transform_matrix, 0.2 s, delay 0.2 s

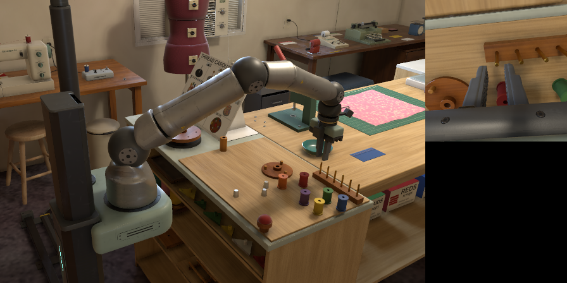R 687 -109 99, 0 0 -100, 0 -100 0, 20. Base. Camera -342 -1039 786, 48 76 -44, 85 -52 3
matrix: 1.000 0.002 0.001 0.687 0.002 -1.000 0.004 -0.109 0.001 -0.004 -1.000 0.099; gripper: 0.020
base: 0.000 0.000 0.000

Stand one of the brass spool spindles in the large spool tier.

matrix: 1.000 0.002 0.000 0.689 0.002 -1.000 0.004 -0.110 0.000 -0.004 -1.000 0.069
